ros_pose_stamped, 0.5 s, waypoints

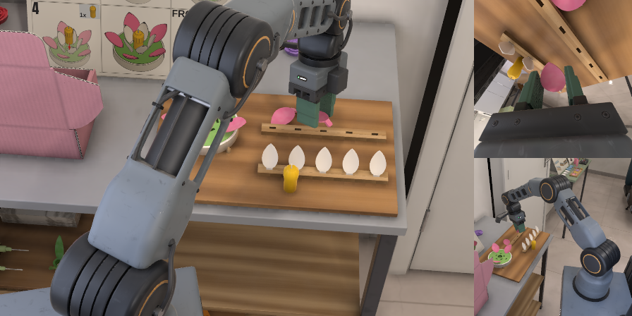R 441 -348 100, -27 6 -96, 64 -74 -22, 36. Camera -421 -69 1069, 63 -10 -77, -17 -99 0
pose: {position: {x: 0.4408, y: -0.3481, z: 0.1000}, orientation: {x: -0.925, y: -0.354, z: 0.118, w: 0.075}}
gripper: {position: 0.0357}

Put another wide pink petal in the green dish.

pose: {position: {x: 0.4508, y: -0.2889, z: 0.1200}, orientation: {x: -0.701, y: -0.670, z: 0.131, w: 0.208}}
gripper: {position: 0.0273}
